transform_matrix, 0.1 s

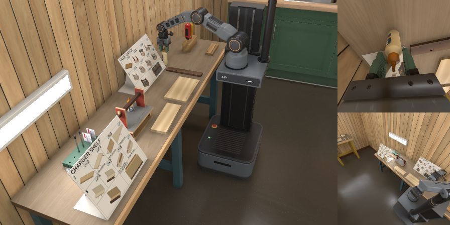R -53 -587 123, 1 0 -100, 7 100 0, 39. Base. Camera 2053 394 1305, -72 -33 -61, -39 92 -5
matrix: -0.998 0.069 0.006 -0.053 0.069 0.998 0.003 -0.587 -0.006 0.003 -1.000 0.123; gripper: 0.039
base: 0.000 0.000 0.000

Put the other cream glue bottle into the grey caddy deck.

matrix: -0.998 0.070 0.006 -0.053 0.070 0.998 0.003 -0.587 -0.005 0.003 -1.000 0.123; gripper: 0.034
